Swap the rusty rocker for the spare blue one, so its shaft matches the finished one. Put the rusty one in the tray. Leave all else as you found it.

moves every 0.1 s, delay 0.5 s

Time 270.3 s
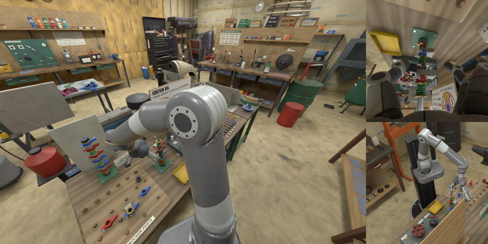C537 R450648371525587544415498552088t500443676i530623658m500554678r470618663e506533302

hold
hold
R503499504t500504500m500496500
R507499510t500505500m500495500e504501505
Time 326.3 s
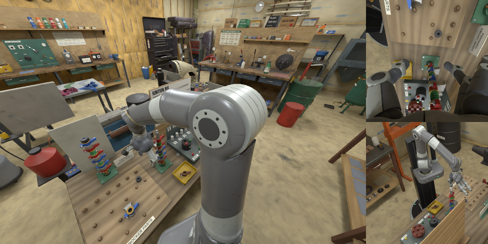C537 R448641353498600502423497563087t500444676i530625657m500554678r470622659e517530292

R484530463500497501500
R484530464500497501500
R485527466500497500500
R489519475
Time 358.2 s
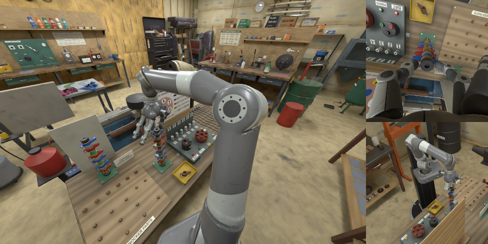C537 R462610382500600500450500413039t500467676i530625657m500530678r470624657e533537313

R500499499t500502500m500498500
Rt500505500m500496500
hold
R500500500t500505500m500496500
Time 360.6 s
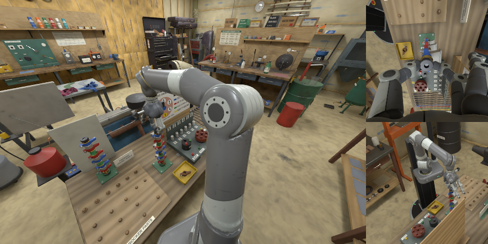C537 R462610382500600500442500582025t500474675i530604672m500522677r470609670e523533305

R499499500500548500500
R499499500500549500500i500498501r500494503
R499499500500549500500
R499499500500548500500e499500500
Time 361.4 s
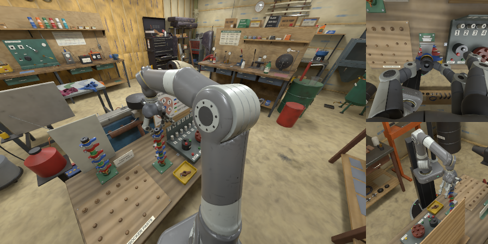C537 R462610382500600500578500563025t500474675i530595676m500522677r470600674e519532302

R500499500500548501500
R500499500500546500500
R500499500500530500500
hold
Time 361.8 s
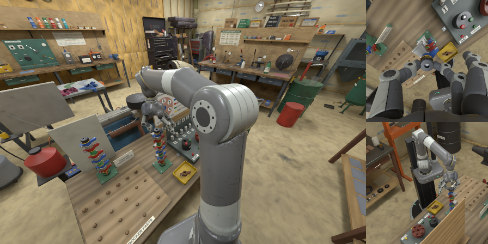C537 R462610382500600500600500492025t500475675i530594677m500523677r470596676e518532301

R500499500501501500500
hold
R500499500500500500500
hold
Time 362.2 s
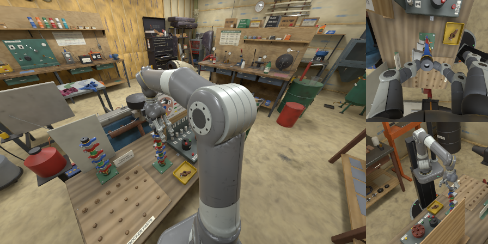C537 R462610382500600500568500427025t500474675i530594677m500523677r470595676e516532300

hold
hold
hold
hold
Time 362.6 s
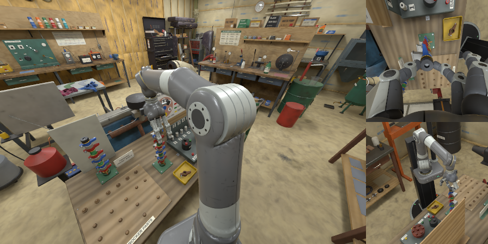C537 R462610382500600500561500421025t500474675i530594677m500523677r470594677e516532300

R500498500
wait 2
Rt500515495m500478492
Rt500501500m500498500
Rt500499500m500501500
Rt500498500m500502500
Rt500497499m500503499
R501500500500496500500t500495500i500507497m500504500r500507497
R501500500500479500500t500495500i500517491m500505500r500517491
R500500500500461500500t500497500i500517491m500503500r500517491
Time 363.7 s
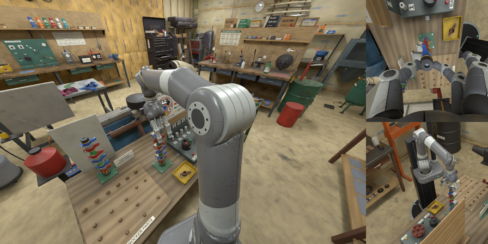C537 R462610382500600500561500421026t500474676i530594677m500523678r470594677e516532300

R500500500500453500500i500516490m500502500r500516490e506500503
R500500500500451500500i500513490r500512491
R501500501500451500500i500510492r500507494
R500500500500452501500i500509492r500505496
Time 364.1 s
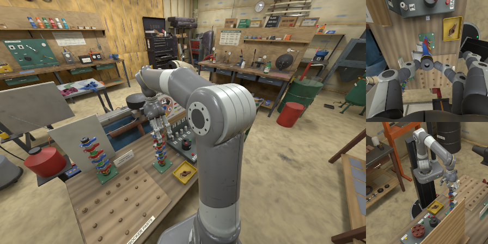C537 R462610382500600500567500425035t500470675i530597675m500528678r470598675e516532300

R500500500500452500500r500505496
R500500500500451500500
R500500501500451500500r500505496
R500500500500452500500i500501499r500505496e506502505
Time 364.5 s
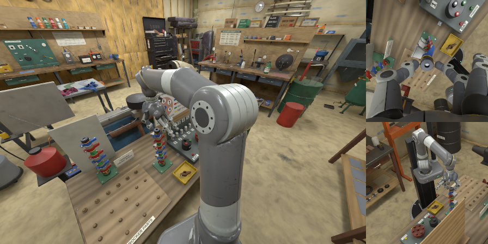C537 R462610382500600500598500479039t500468676i530615665m500530678r470616665e518532301

R500500500500452500500
R500500500500452500500
R499499500500451500500
R499499500500451500500
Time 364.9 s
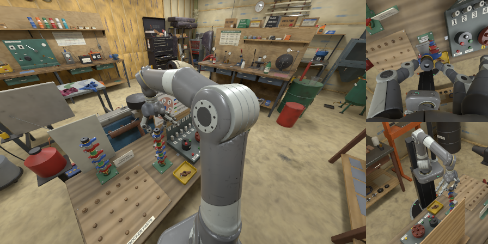C537 R462610382500600500586500552039t500468675i530624658m500530678r470620661e519532302

R500500500500452500500
R500501500500452500500e507502506
R500500500500452500500
R500500500500452500500
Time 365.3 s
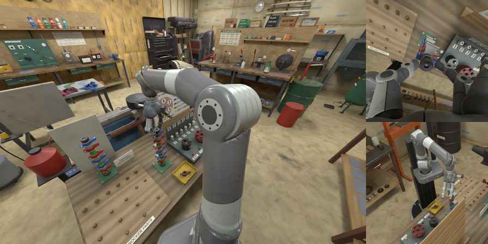C537 R462610382500600500527500596039t500468675i530624657m500530678r470624658e521532303

R500500499500450500500
R500500499500449500500e509503508
R500500500500449500500
R501500500500450500500
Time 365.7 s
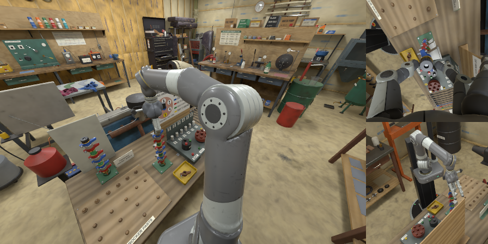C537 R462610382500600500453500589039t500468675i530625657m500530678r470625657e523533305

R500500499500450500500
R500500499500449499500e510505510
R500500500500449499500
R500500501500450500500
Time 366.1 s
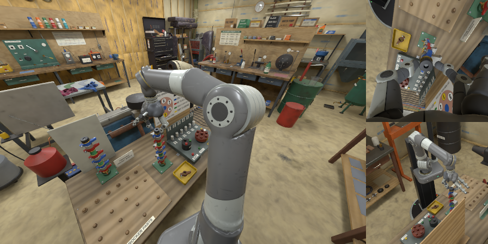C537 R462610382500600500405500531039t500468675i530625657m500530678r470625657e526534308

R500500500500449500500
R501500499500451500500e514509514
R501500500500469500500
hold
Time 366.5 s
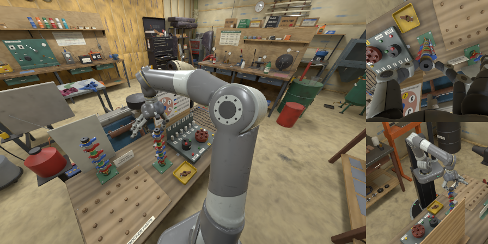C537 R462610382500600500411500454039t500468675i530625657m500530678r470625657e530536311

hold
hold
R500500500500500500500
hold
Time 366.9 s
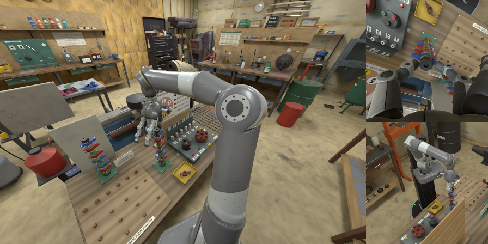C537 R462610382500600500469500405039t500468675i530625657m500530678r470625657e536539316

Rt500504500m500496500
hold
hold
Rt500504500m500496500
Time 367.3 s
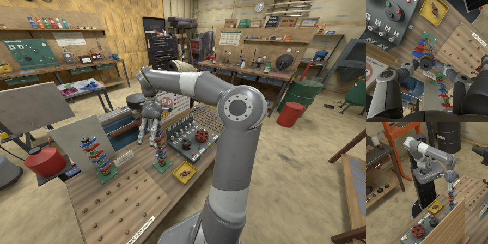C537 R462610382500600500477500403039t500468675i530625657m500530678r470625657e536539317

Rt500499500m500496500
R500500500m500496500
R500500500500510500500m500496500
R500500500500530500500t500503499i500500501m500496499e496498496
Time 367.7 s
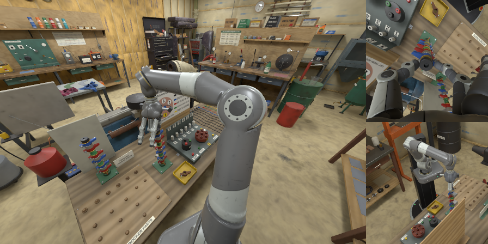C537 R462610382500600500478500403035t500470675i530625657m500528678r470625657e536539317

R499500500500545500500t500514496i500496503m500481493r500496504
R499500501500550500500t500523492i500493506m500468485r500493506
R499500501500551500500t500526490i500493506m500462481r500493506
R500500500500551500500t500526490i500492506r500492506
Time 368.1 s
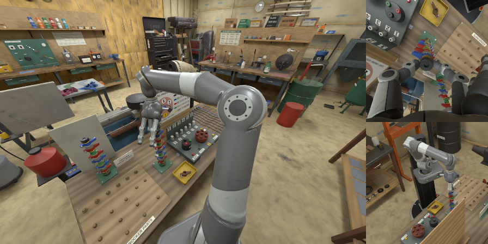C537 R462610382500600500478500403030t500470676i530625657m500524678r470625657e536539317

R500500500500551500500i500492506r500492506e492495492
R500500500500551500500i500492506r500492506
R500500500500551500500i500492505r500492505
R499500500500551500500i500492505r500492505
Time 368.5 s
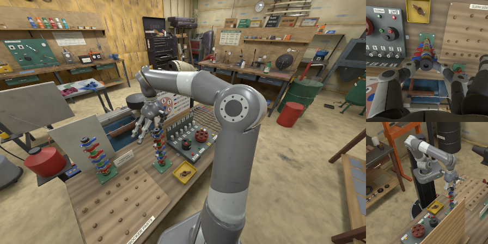C537 R461610382500600500426500432027t500472675i530621659m500522677r470622660e533537314

R499500500500551500500i500492505r500493504
R500500499500550500500i500492505r500492504e495498494
R499500499500549500500i500492504r500493504
R499500499500548500500i500493503r500494503
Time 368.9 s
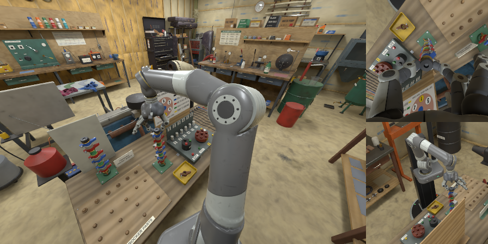C537 R461610382500600500401500515025t500473675i530612667m500522677r470612668e527535309

R499500499500548500500i500495502r500494503
R499500499500548500500i500496502r500496501
R499500499500549500500
R499500499500549500500r500498501e497499497
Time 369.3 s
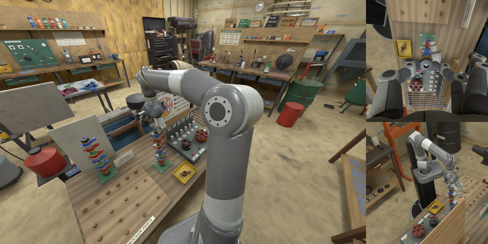C537 R462610382500600500441500581025t500473675i530602673m500522677r470602673e524534306

R499500499500548500500
R499500499500548500500
R498500499500549500500
R498500500500549500500
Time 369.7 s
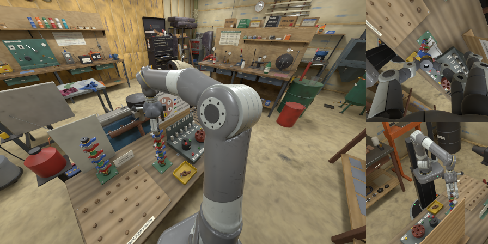C537 R462610382500600500502500600025t500473675i530596675m500522677r470596676e521533304

R498500500500548500500
R499500500500548500500
R499500500500549500500e499499499
R498500500500549500500
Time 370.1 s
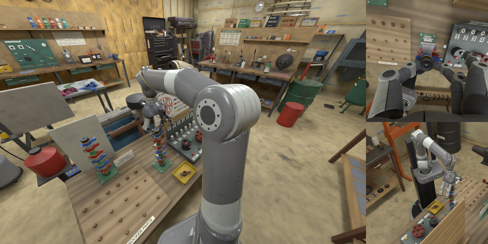C537 R462610382500600500570500571025t500473675i530594677m500522677r470595676e520532303

R499500500500548500500
R498500500500548500500
R499500500500540500500
R499500500500521500500
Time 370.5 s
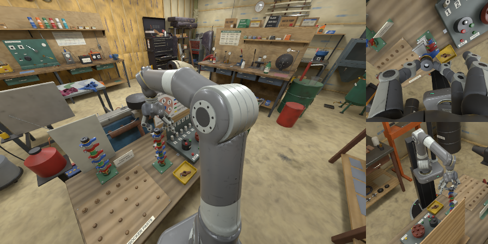C537 R462610382500600500600500503025t500474675i530594677m500522677r470594677e518532301

R499500500500506500500
hold
hold
Rt500515495m500476491
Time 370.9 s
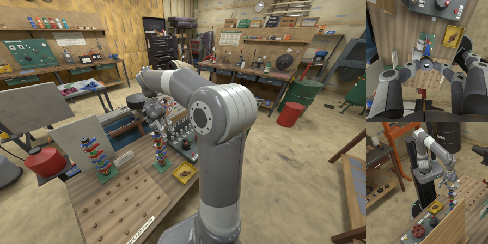C537 R462611382500600500570500428025t500474675i530594677m500522677r470594677e516532300

Rt500503499m500496499
Rt500499500m500501500
Rt500497500m500502500
Rt500496500m500502500
R500500500500496500500t500496500m500503500
R500500500501479500500
R500500501501461500500t500499500i500502499r500502499
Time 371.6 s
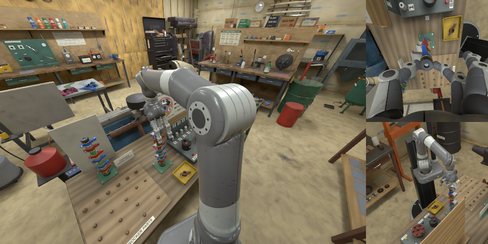C537 R462611382500600500561500421026t500473675i530594677m500523678r470594677e516532300

R501499501500453500500i500516492m500503500r500516491e506501504
R501500501499451500500t500499500i500517491r500523487
R501500501500452500500i500517490r500522486
R499500500500452500500i500513491r500515489
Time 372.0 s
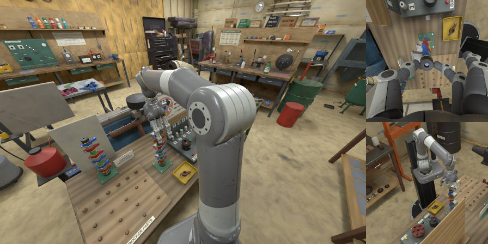C537 R462611382500600500563500423033t500470675i530594677m500526678r470594677e516532300

R500500500500451500500i500513490r500506495
R501500501500451500500i500510492r500507493
R500500500500452500500i500506494r500507494
R499500500500452500500i500503497r500505496e506502505
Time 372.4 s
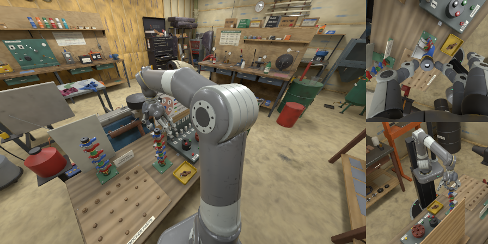C537 R462611382500600500598500479038t500468675i530606671m500529678r470607670e518532301

R499500500500452500500i500502498r500505496
R501500500500452500500
R500499499499451500500r500502498
R499500500499452500500
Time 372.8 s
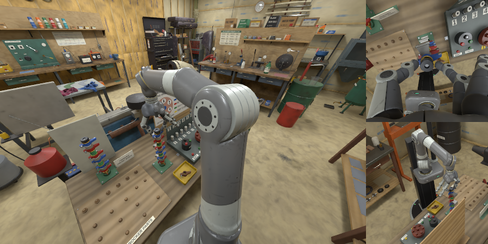C537 R462611382500600500586500552039t500468675i530621660m500530678r470619662e519532302

R500500501500452500500r500502498e507502506
R500500500500452500500r500503497
R500500499500451500500
R499500499500450500500
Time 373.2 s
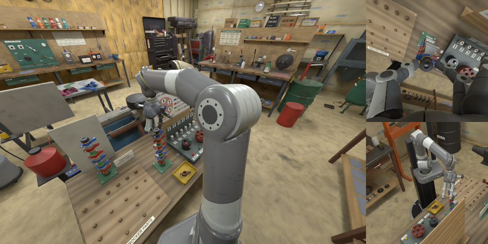C537 R462611382500600500527500596039t500468675i530625657m500530678r470623658e521533303

R500500500500450500500e509503506
R500500500500449500500
R500500500500449500500
R500500499500449500500
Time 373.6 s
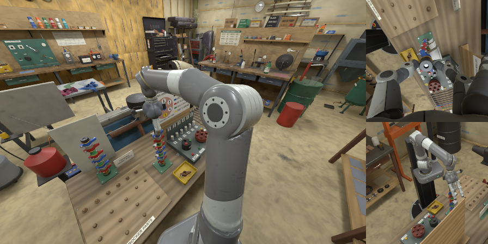C537 R462610382500600500454500589039t500468675i530625657m500530678r470622659e524533306

R500500499500450500500e511505509
R501500500500450500500
R501500500500456500500
R500500500500475500500
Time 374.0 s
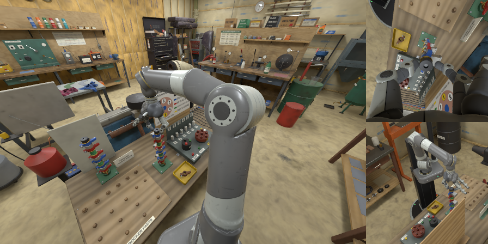C537 R461610382500600500405500531039t500468675i530625657m500530678r470622659e527534308

hold
hold
hold
R499499499500500500500t500504500m500495500r500502498
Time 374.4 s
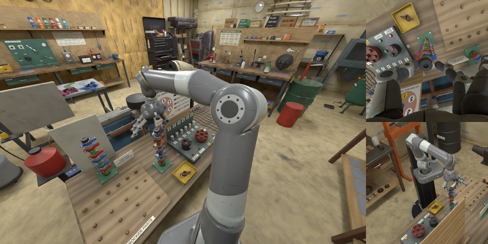C537 R461610382500600500411500454039t500467675i530625657m500530678r470622659e531536312

hold
Rm500495500
Rt500499500m500495500
Rm500495500
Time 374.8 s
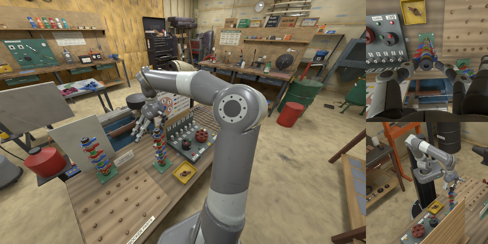C537 R462611382500600500424500435039t500467675i530625657m500530678r470622659e532537313

R500500500500503500500m500495500
R500501500500521500500m500495500
R500501500500541500500t500509498i500497503m500486495r500502498
R500500501500550499500t500519494i500493506m500472487r500498501e491496493
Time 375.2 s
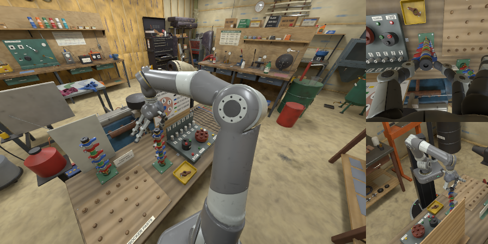C537 R461610382500600500424500435032t500470675i530625657m500526678r470621660e532537313

R501500501500551500500t500528490m500462480r500494504
R501500501500551500500i500492506r500493506
R501499500500551500500i500492506m500462480r500495504
R500499500500550500500i500492506r500497502
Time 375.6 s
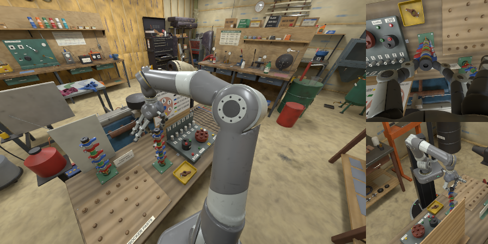C537 R461610382499600500415500447031t500468676i530625657m500522679r470621660e531536312

R500499499500550500500i500492505r500497502e495498495
R500499499500550500500i500492505r500497502
R500499499500549500500i500492505r500497502
R500499499500549500500i500492505
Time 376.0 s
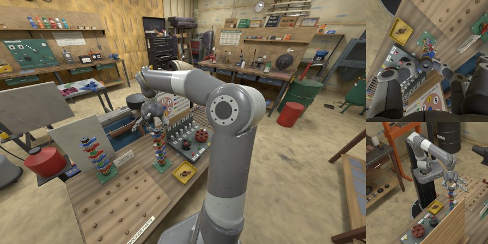C537 R461611382500600500402500522026t500471675i530618663m500521678r470612667e527535309

R500499498500548500500i500492504
R500499498500548500500
R499499498500548500500e498499497
R499499498500548501500i500496502
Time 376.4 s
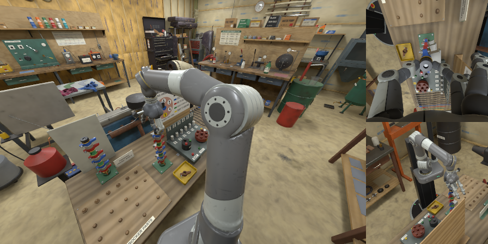C537 R461611382500600500454500589026t500471675i530607670m500521678r470609670e523533305

R499499498499548501500
R498499498499548500500
R498499498500543500500
R498499498500535500500
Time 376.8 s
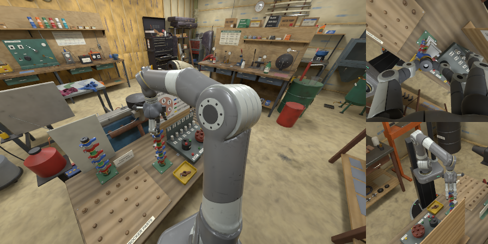C537 R462611382500600500518500598026t500472675i530599675m500521678r470607671e521533303

R498499498500526500500
R497499499500519500500
R497499499500510501500
R498499499500503501500
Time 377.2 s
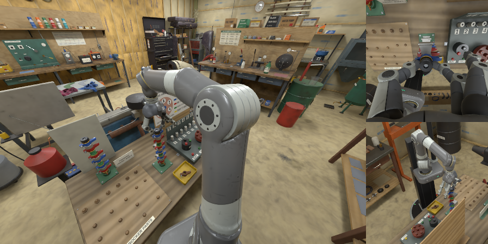C537 R462611382500600500580500560026t500472675i530595676m500521678r470607671e519532302

hold
hold
R497499499500520500500
R497499498500538500500
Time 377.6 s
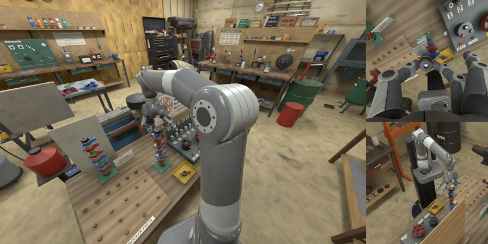C537 R462611382500600500598500520026t500472675i530595676m500521678r470607671e518532301

R497499499500527501500
R497499499500509501500
hold
hold
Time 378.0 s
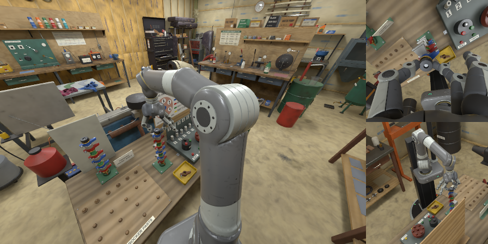C537 R462611382500600500599500512026t500472675i530595676m500521678r470607671e518532301

R497499499500521500500
R497499499500538500500e500500501
R497499499500527500500
R497499499500510501500
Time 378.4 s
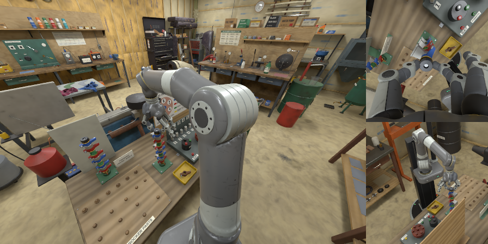C537 R462611382500600500598500479026t500472675i530595676m500521678r470607671e517532300

hold
hold
R497499500500509500500
R497499499500517500500
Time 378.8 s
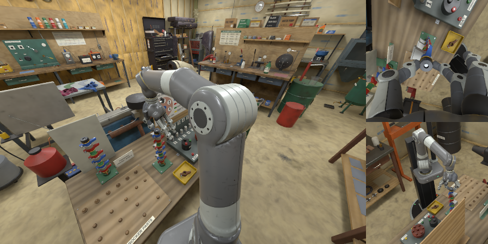C537 R462611382500600500585500447026t500472675i530595676m500521678r470607671e517532301

R497499499500513500500
hold
hold
Rt500519494m500469487
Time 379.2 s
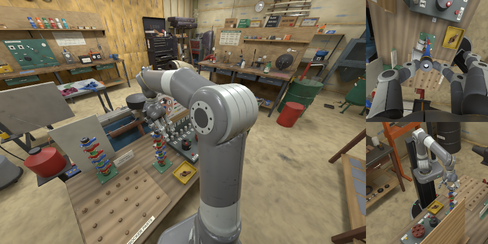C537 R462611382500600500582500442026t500472675i530595676m500522678r470607671e517532301

Rt500506498m500489497
Rt500499500m500501500
Rt500498500m500502500
Rt500497500m500502500
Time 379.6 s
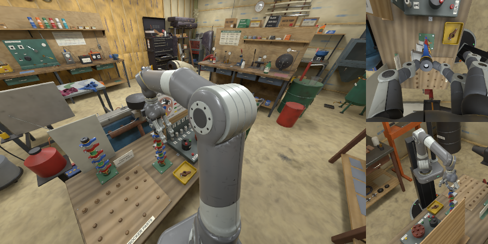C537 R462611382501600500573499431027t500472675i530595676m500522678r470607671e516532300

R499498500t500496500m500502499
R500490501t500487500i500515492m500514499r500509494
R500480500t500481500i500517491m500524498r500510493
R497473494t500486500i500517490m500520499r500509493
R493471488i500515490m500510500r500508494
R485477478i500512491m500501500
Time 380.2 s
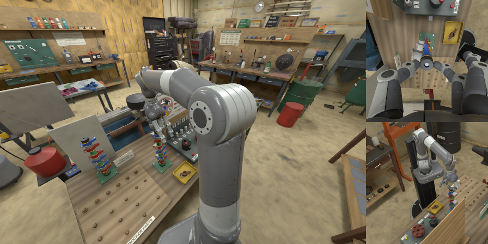C537 R462611382500600500572500431033t500470675i530595676m500526679r470607671e517532301

R479484469i500511491r500506495
R475487463r500505496
R476489463r500505496
R481493471i500503497r500505496
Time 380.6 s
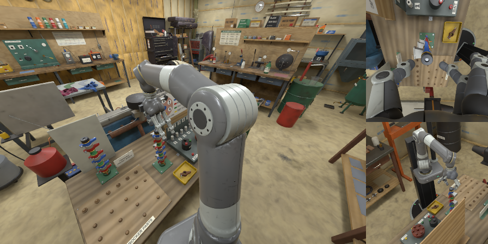C537 R461603381500600500572500431066t500455676i530610668m500545678r470616665e516531299

R487495481r500505496
R494497491
hold
Rr500502498
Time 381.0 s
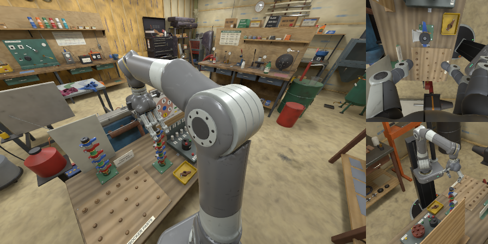C537 R453594368500600500572500431070t500453675i530622659m500546678r470618663e515530292

hold
hold
hold
R500501500
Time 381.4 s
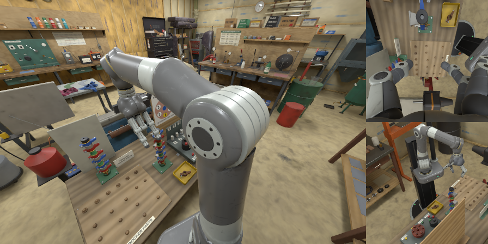C537 R446592359500600500572500431070t500453675i530622659m500546678r470623658e514529288

hold
hold
hold
hold
hold
